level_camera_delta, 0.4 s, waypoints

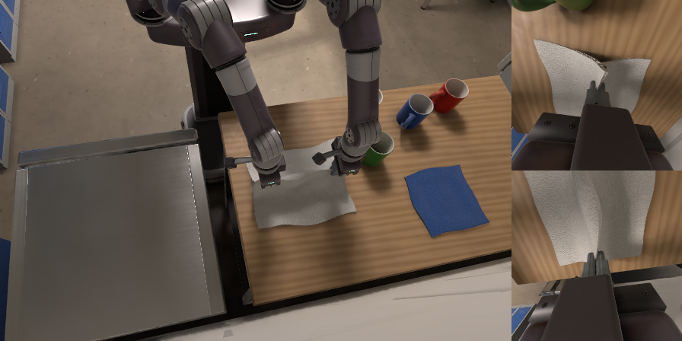R 96 872 342, 12 99 2, 22 0 -98, 6. L 296 884 381, 1 100 0, 14 -1 -99, 3. Camera 987, 7 92 39, 100 -7 0

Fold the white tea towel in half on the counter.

R498440500488501504497 L499429500488501500502
